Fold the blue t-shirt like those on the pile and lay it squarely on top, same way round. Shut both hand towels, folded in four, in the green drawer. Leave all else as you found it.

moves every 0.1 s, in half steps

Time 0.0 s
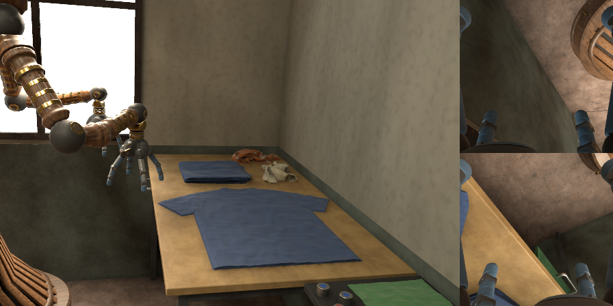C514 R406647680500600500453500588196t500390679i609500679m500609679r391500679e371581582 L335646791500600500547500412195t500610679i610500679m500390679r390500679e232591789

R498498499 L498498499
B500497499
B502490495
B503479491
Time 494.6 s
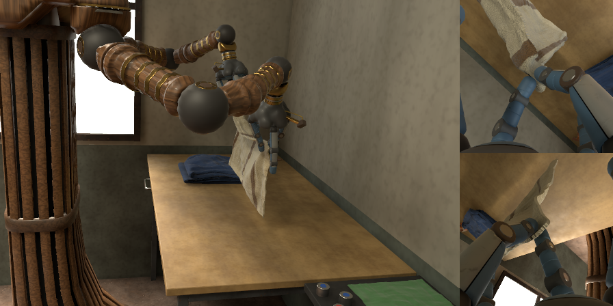C514 R528581596498591540402507481000t500489682i616500677m500508683r384500677e481533476 L505563687522595480404518479002t500510679i616500677m502488679r385500677e422527773

R486484495491498496500 L487522505498496506500
R486484495491498496500 L485520504499498504500
R488484496492498497500 L485522504499498504500
R488486496491498499500 L487522505498498506500
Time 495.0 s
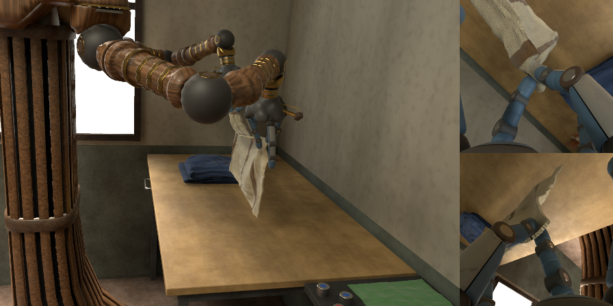C514 R526578595500594535403508479000t500489682i616500677m500508683r384500677e483527476 L503568688519596480404514477002t500510680i616500677m502488679r385500677e420530774

R489486495491498499500 L489520505498498506500
R489486495492498497500 L488520504498498506500
R489486495492498497500 L488520504499498504500
R488486496492498497500 L488518504499498504500
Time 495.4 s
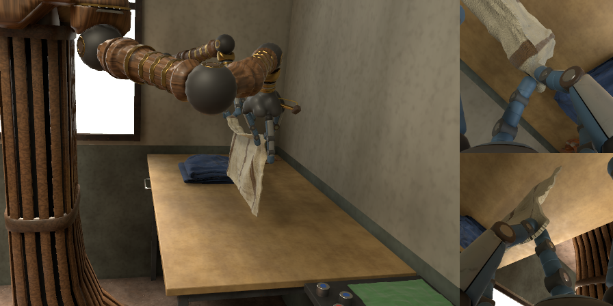C514 R524575594502596529403509477000t500489682i616500677m500508683r384500677e485522477 L500573689516596479404510475002t500510680i616500677m502488679r385500677e418533774

R488488496492498497500 L490514503499498504500
L494508501
hold
hold
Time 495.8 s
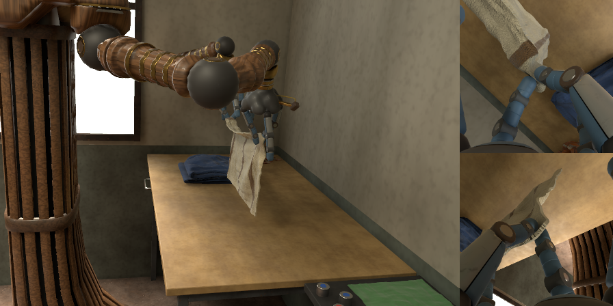C514 R523574594503597526403509476000t500489682i616500677m500508683r384500677e486520478 L500574689514597479404509475002t500510680i616500677m502488679r385500677e417534774

hold
hold
hold
hold
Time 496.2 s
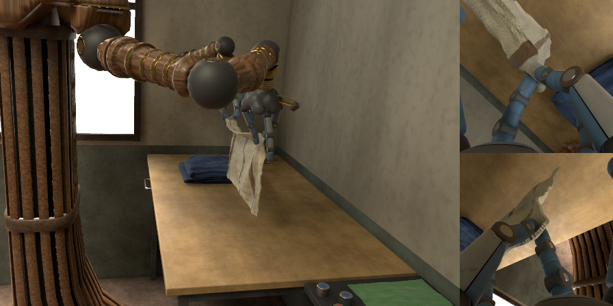C514 R523574593503597526403509476000t500489682i616500677m500508683r384500677e486520478 L500574689514597479404509475002t500510680i616500677m502488679r385500677e417534774

hold
hold
R498498499 L498498499
L500500497
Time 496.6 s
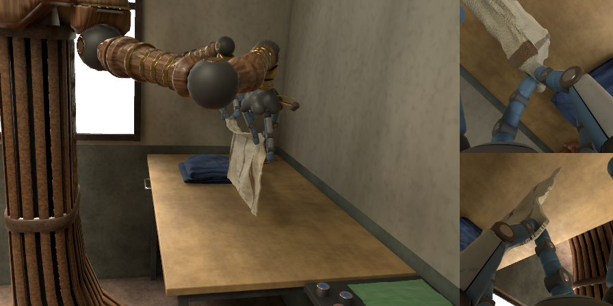C514 R524574593502597526403509476000t500489682i616500677m500508683r384500677e486520478 L500574689514597479404509475002t500510680i616500677m502488679r385500677e417534774

hold
R497498498
hold
hold
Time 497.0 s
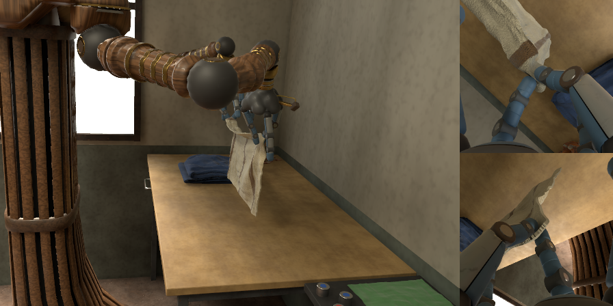C514 R523574593503597526403509476000t500489682i616500677m500508683r384500677e485520478 L500575689514597479404509475002t500510680i616500677m502488679r385500677e418534774

hold
hold
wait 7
R491500499499500502500 L490500498500500503500
R483502496498500503500 L481502496499500504500
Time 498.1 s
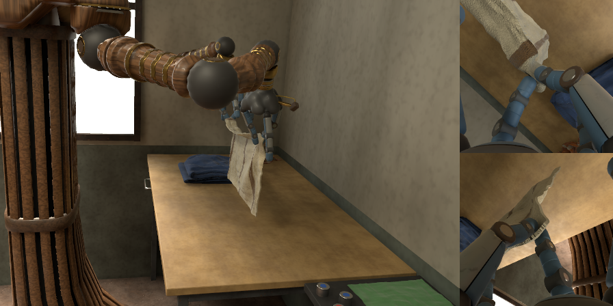C514 R522575593502597525403508476000t500489682i616500677m500508683r384500677e485520478 L499575688513597479404507475002t500510680i616500677m502488679r385500677e418534774

R477504494497500505500 L476502496501500506500e503494500
R475504494497500505500 L475502494501500506500e502492501
R475504494495500507500 L476504493500502507500
R476504493495500507500 L475504494500502507500
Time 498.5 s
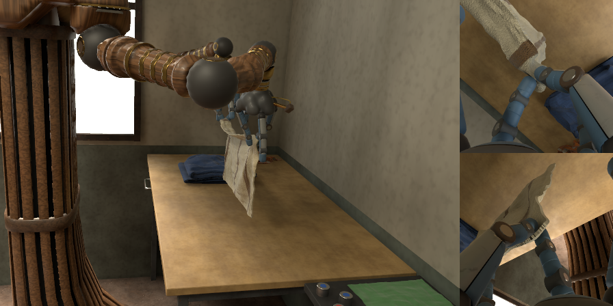C514 R517576592498597523403503476000t500489682i616500677m500508683r384500677e485520478 L494576687508597479403503475002t500510680i616500677m502488679r385500677e417534774

R476504493495498507500e503494502 L475504494501500508500
R473506493495498507500e503494502 L473506493501500508500
R472506495495500507500e503496500 L473506493501502508500
R470506494495500507500 L470506494501502508500
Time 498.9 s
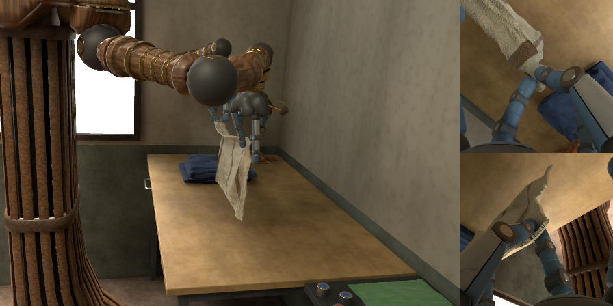C514 R512577590493598520403498476000t500489682i616500677m500508683r384500677e485518477 L488577686503598480403498476002t500510680i616500677m502488679r385500677e417534774

R471504492494498508500 L470504494500500510500
R471504492494498508500 L470506494500500510500
R469506493494500508500 L470506494501502508500
R469508493495500507500 L469506493501502508500
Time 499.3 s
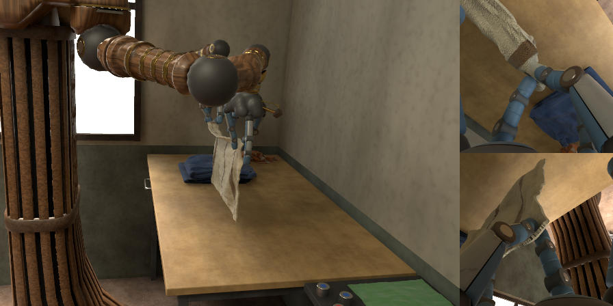C514 R506579588487598515403491476000t500489682i616500677m500507683r384500677e485518477 L482579685496598481403491477002t500510680i616500677m502488679r385500677e417534774

R469506493495498507500 L469506493500500510500
R470506491496498509500 L469506493500500510500
R471506492496500509500 L470506494500502510500e503496500
R470506494494500508500 L471506492500502510500
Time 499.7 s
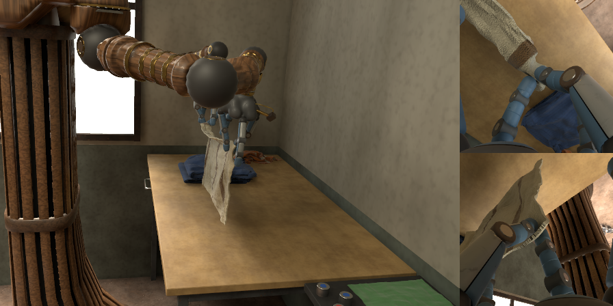C514 R499581587481597512404485475000t500489682i616500677m500507683r384500677e485519477 L475581683489598481404484477002t500510680i616500677m502488679r385500677e417534774

R470506494495498507500 L471506492501500508500
R471506492495498507500e503494502 L470506494501500508500
R471504492495500507500e505494503 L470504494500502507500e502488501
R473504493495500507500 L472504495500502507500e502476504
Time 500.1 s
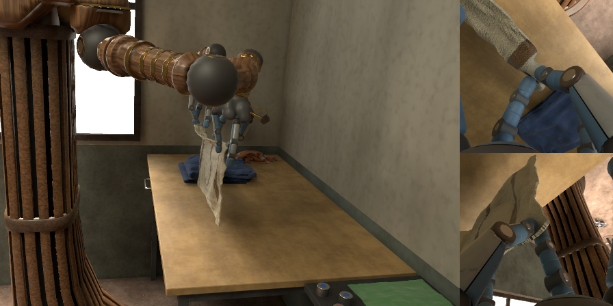C514 R493582585477597509405479475000t500489682i616500677m500507683r384500677e485518477 L469582682483597482405479478002t500510680i616500677m502488679r385500677e417533774

R473506493495498507500 L475504494501500508500e504476505
R475506494495498507500 L475506494501500508500e506478502
R477504494495500507500 L476506496500502507500e500488503
R477504494495500507500 L477504494500502507500
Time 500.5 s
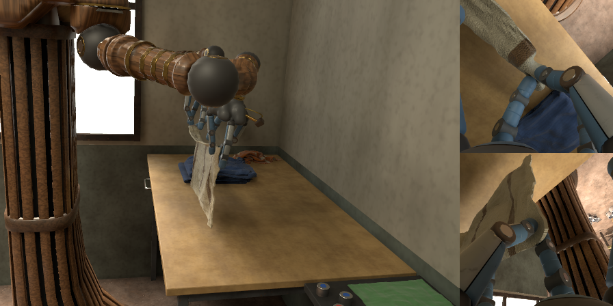C514 R488583583472596505407474476000t500489682i616500677m500507683r384500677e486518478 L464583681477596482406474478002t500510680i616500677m502488679r385500677e417529775

R479504495497500505500 L477504494500500507500
R481504496497500505500 L479504495
R485502497 L487500498500500503500
hold
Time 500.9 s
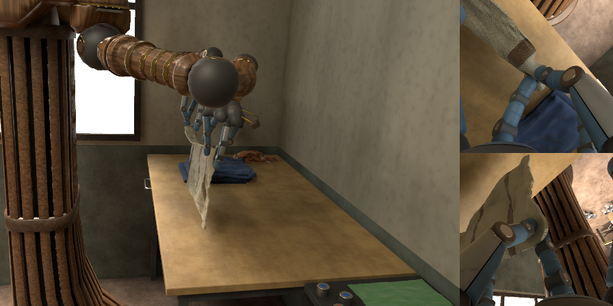C514 R485584583469595503407471476000t500489682i616500677m500507683r384500677e486519478 L461584680474595483407471478002t500510680i616500677m502489679r385500677e417529775

R498498499
hold
hold
hold
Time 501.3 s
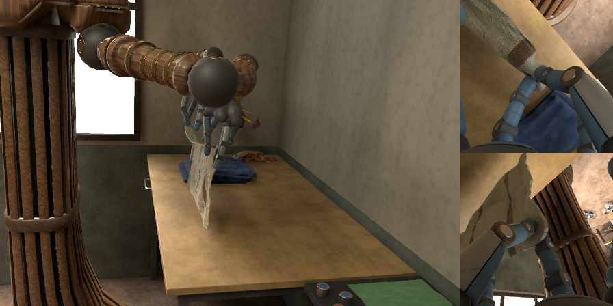C514 R485584583469595503407471476000t500489682i616500677m500507683r384500677e486519478 L461584680474595483407471478002t500510680i616500677m502489679r385500677e417529775

hold
hold
hold
hold
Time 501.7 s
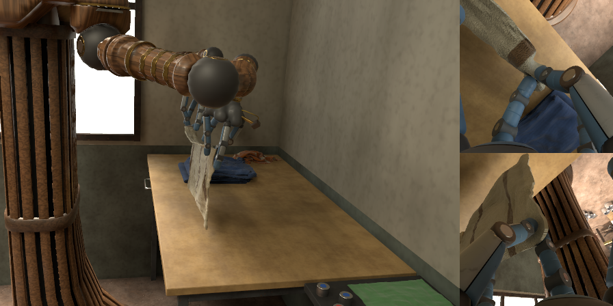C514 R485584583469595503407471476000t500489682i616500677m500507683r384500677e486519478 L461584680474595483407471478002t500510680i616500677m502489679r385500677e417529775

hold
hold
hold
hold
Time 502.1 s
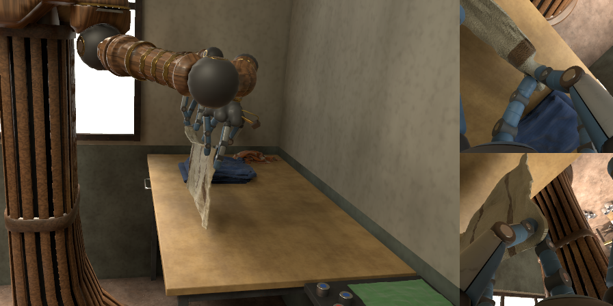C514 R485584583469595503407471476000t500489682i616500677m500507683r384500677e486519478 L461584680474595483407471478002t500510680i616500677m502489679r385500677e417529775

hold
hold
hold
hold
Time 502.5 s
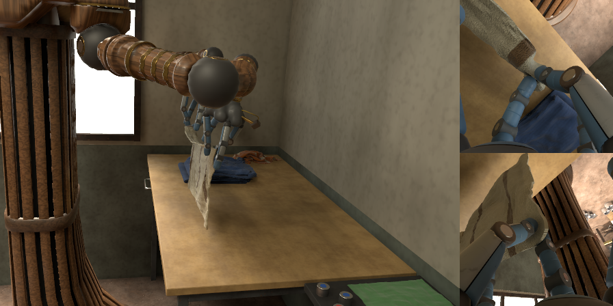C514 R485584583469595503407471476000t500489682i616500677m500507683r384500677e486519478 L461584680474595483407471478002t500510680i616500677m502489679r385500677e417529775

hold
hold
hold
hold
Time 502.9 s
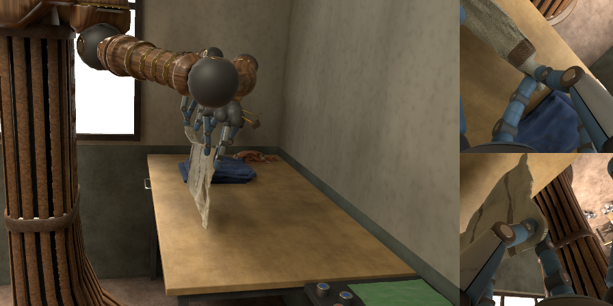C514 R485584583469595503407471476000t500489682i616500677m500507683r384500677e486519478 L461584680474595483407471478002t500510680i616500677m502489679r385500677e417529775

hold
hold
R503508500499498502500 L503506502502500501500
R507516500496498502500 L509514504502500504500
R509520501496500502500 L513518506503502507500
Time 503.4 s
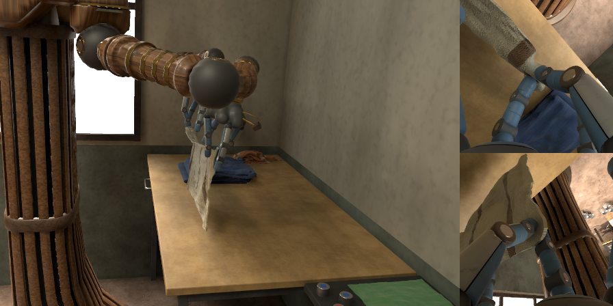C514 R486586583468595502408469476000t500489682i616500677m500507683r384500677e487520479 L462586680473595483407470478002t500510680i616500677m502489679r385500677e418530774

R509520501496500502500 L513518506503502507500
R509520501496498502500 L513518506504500505500
R510520500496498502500 L514518505504500505500
R512520501496498502500 L514518505504502505500
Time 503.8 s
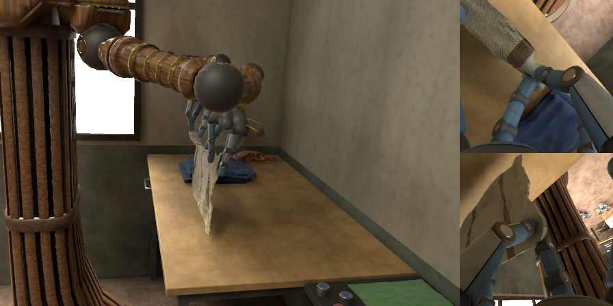C514 R488591583466594499409467476000t500489682i616500677m500507683r384500677e489522482 L465590682468594486409465478002t500510680i616500677m502489679r385500677e422531773

R512520501496500502500 L514518508504502505500
R513520502495500504500e516502519 L516520509502500504500
R513520502495498504500 L517520507500500503500
R515520503496498502500 L517520507
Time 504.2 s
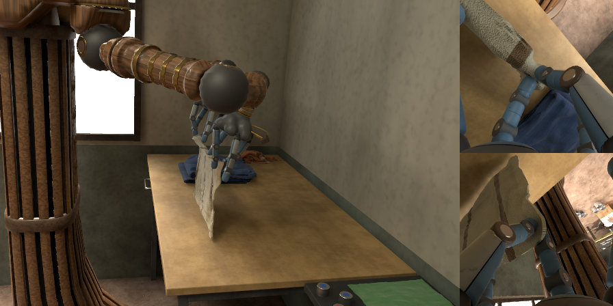C514 R492596583463593495410463476000t500489682i616500677m500507683r384500677e492523486 L469595683464593487410462478002t500510680i616500677m502489679r385500677e425532771

R515520503497500500500 L517518507502500501500
R515520503499500502500 L518518505500500503500
R518522503 L520520507
R519522504499500502500 L521522505e513506492
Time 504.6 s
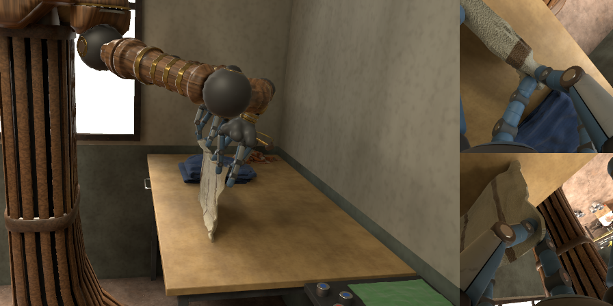C514 R496601584462592494411461476000t500489682i616500677m500507683r384500677e493526488 L473599685463592487411461478002t500510680i616500677m502489679r385500677e427535769

R519520504 L521522505499500502500e513506492
R521520505500500500500 L521520508e515508489
R521520505500500500500 L523520506e514508490
R521520505499500502500 L523520506500500500500
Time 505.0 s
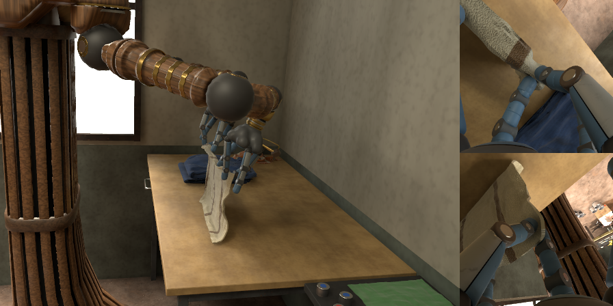C514 R501606585460592494411460477000t500489682i616500677m500507683r384500677e495528491 L479604686462591486411459479002t500510680i616500677m502489679r385500677e430536767

R521520505500500503500 L523522506499500502500
R523522506 L523522506
R524522507499500502500 L524522504500500503500
R523520506e514506525 L524522504
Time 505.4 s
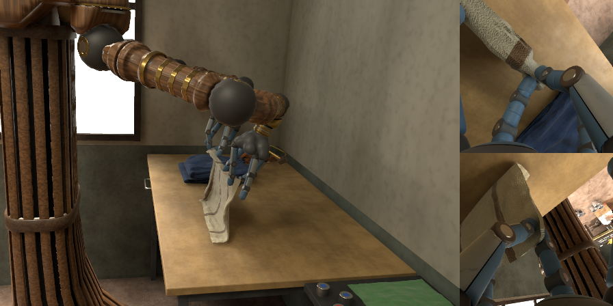C514 R506610587458591494412458477000t500489682i616500677m500507683r384500677e497532495 L484609687460590486412457479002t500510680i616500677m502489679r385500677e433538765

R523520506499500502500e514502522 L523522506
R523522506 L523522506500500500500
R524522507500500500500 L523522506499500502500
R524522507500500503500 L524522507499500502500
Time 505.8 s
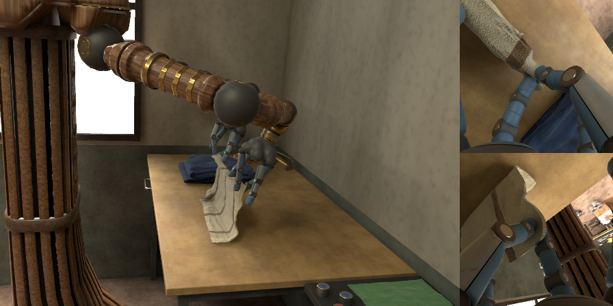C514 R511615588457590493413457477000t500489682i616500677m500507683r384500677e499533499 L489614688459590486413456479002t500510680i616500677m502489679r385500677e436541762

R524522504 L524524507499500502500
R524522504 L525524506
R523522506499500502500 L525522506500500500500e523504482
R523522506 L524522507500500503500e527500480
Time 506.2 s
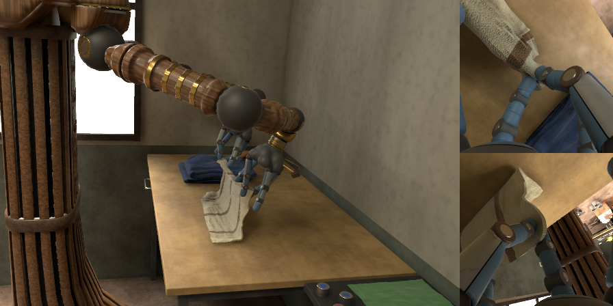C514 R517621590455589493414454477000t500489682i616500677m500507683r384500677e501536504 L496620690457589485413454480002t500510680i616500677m502489679r385500677e440543758

R523522506 L524522507
R523520506500500500500 L524522507
R524520504499500502500 L523520506500500500500
R523520506 L523520506499500502500
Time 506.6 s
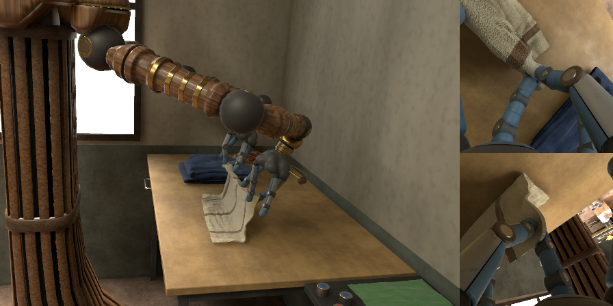C514 R522625591453588493415453478000t500489682i616500677m500507682r384500677e503539509 L501625692455588485414453480002t500510680i616500677m502489679r385500677e444544755

R523522506499500502500 L524522504499500502500
R524520504500500503500e513506534 L524522504
R523520506 L524520507500500500500
R521518505500500500500 L523520506499500502500
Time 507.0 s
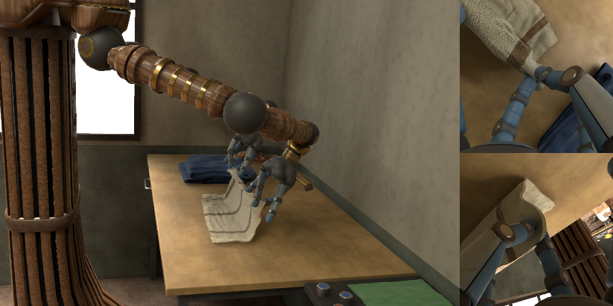C514 R528630592451587493416451478000t500489682i616500677m500507682r384500677e505541515 L507630693454587484415451480002t500510680i616500677m502489679r385500677e448546750

R520520507499500502500 L523520506
R523518506 L523518506
R521518505 L521518508502500501500
R521518505500500500500 L521520505
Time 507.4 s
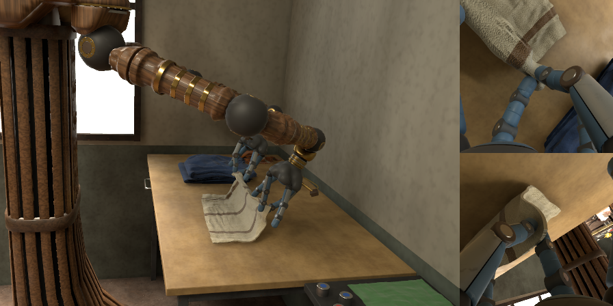C514 R534635594450586492416450478000t500489682i616500677m500507682r384500677e506543520 L513635694452586483416450480002t500510680i616500677m502489679r385500677e452548745

R521518505 L521520505
R519518504 L521518505e528498471
R519516504500500500500 L520516507500500500500
R518516505 L521514505
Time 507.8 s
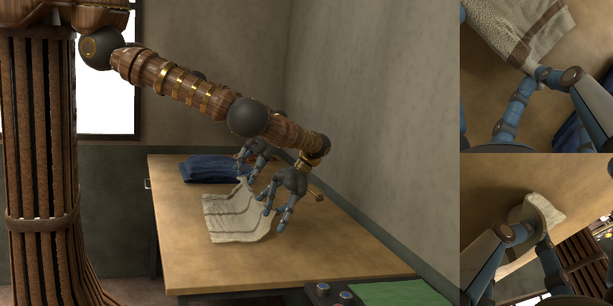C514 R538639595449586492417449478000t500489682i616500677m500507682r384500677e507545526 L518639696452586483416449480002t500510680i616500677m502489679r385500677e457548740

R518516505 L518516505500500500500
R518516505 L518516505
R517514504500498500500 L518516505500500500500
R517512504e509502543 L519514504
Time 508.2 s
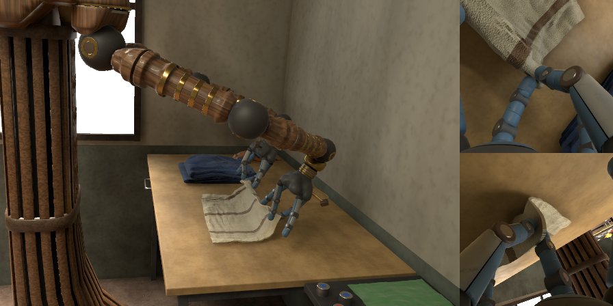C514 R543643596449585492417448477000t500489682i616500677m500507682r384500677e508547532 L523643697451585483417448481002t500510680i616500677m502489679r385500677e461550734

R517512504500500500500 L518514505
R518512503 L517514504
R515514503 L514514505500500500500
R515512503497500500500 L515512503
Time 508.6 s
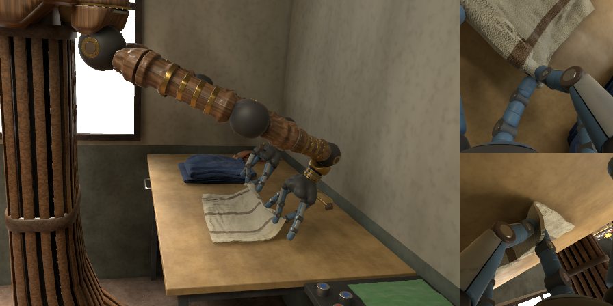C514 R547646597448585492418448477000t500489682i616500677m500507682r384500677e509548539 L527647698451585482417448481002t500510680i616500677m502489679r385500677e464551728

R512510504 L514510505
R506506502500500500500 L506506502
hold
hold
